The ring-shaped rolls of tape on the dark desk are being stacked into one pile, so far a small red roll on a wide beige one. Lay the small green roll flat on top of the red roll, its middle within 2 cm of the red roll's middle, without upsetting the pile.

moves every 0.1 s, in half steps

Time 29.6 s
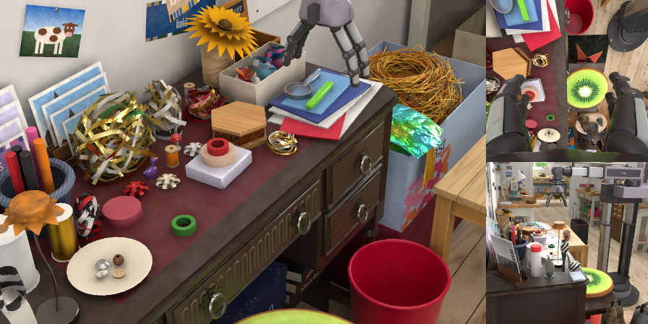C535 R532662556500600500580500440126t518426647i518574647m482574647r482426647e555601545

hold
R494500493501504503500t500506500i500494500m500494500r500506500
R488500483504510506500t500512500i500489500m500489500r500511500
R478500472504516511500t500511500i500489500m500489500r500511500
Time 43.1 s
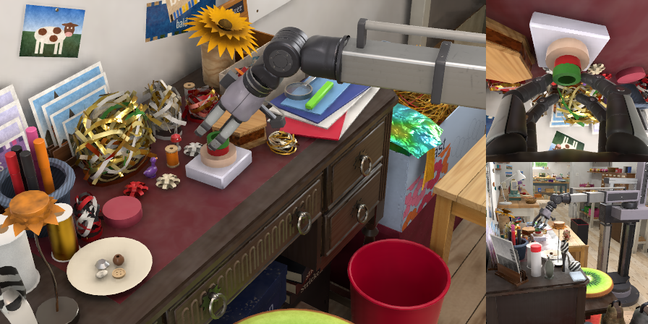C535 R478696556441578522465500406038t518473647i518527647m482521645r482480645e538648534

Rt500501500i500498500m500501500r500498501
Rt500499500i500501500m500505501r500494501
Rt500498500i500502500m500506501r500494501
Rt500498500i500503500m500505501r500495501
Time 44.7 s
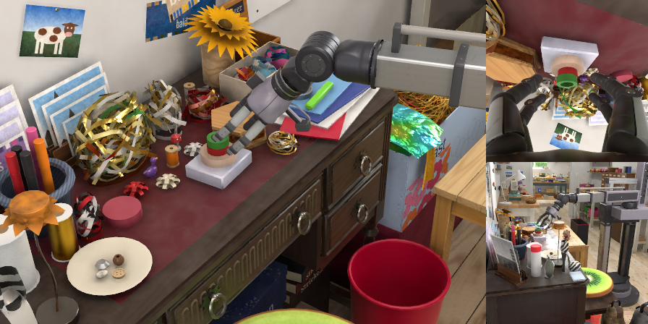C535 R491693551436573524465500406073t518455647i518544647m482545647r482456646e554648528

R572482473504500511500
R556486479503500508500
R540490485502500505500
R527494490502500505500
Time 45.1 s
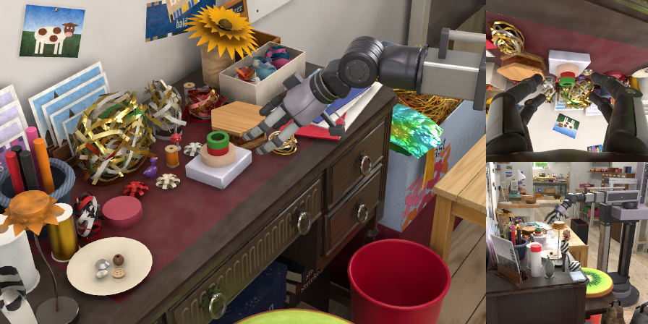C535 R504690546431568525465500406074t518455647i518545647m482545647r482456646e570648522

hold
R503500499
hold
hold
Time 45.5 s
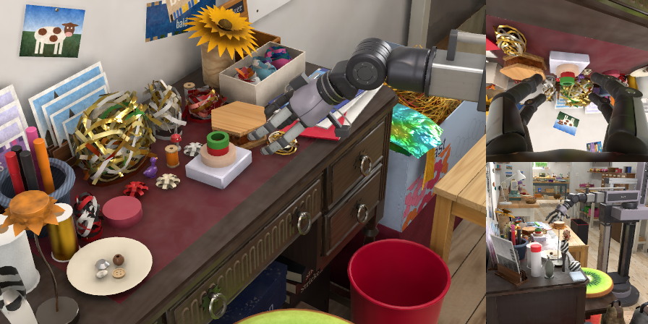C535 R506689546430567526465500406074t518455647i518545647m482545647r482456646e572648521

hold
hold
hold
hold
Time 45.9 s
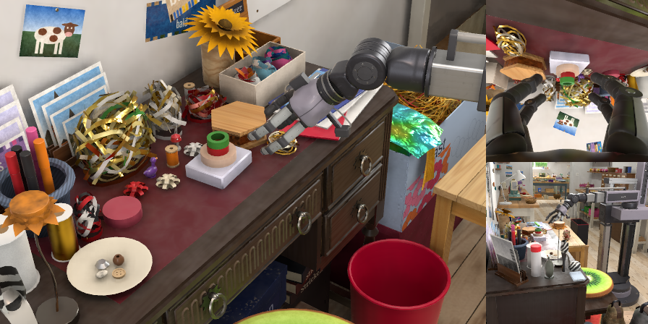C535 R506689546430567526465500406074t518455647i518545647m482545647r482456646e572648521

hold
hold
hold
hold
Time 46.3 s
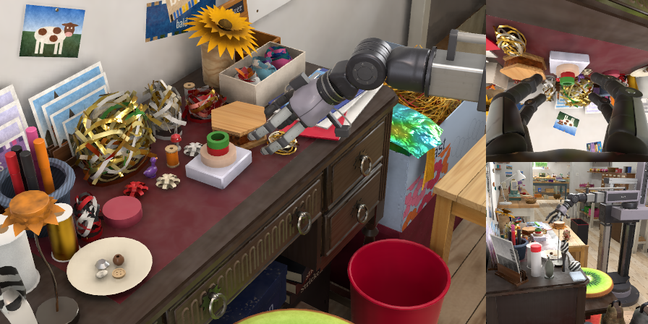C535 R506689546430567526465500406074t518455647i518545647m482545647r482456646e572648521

done
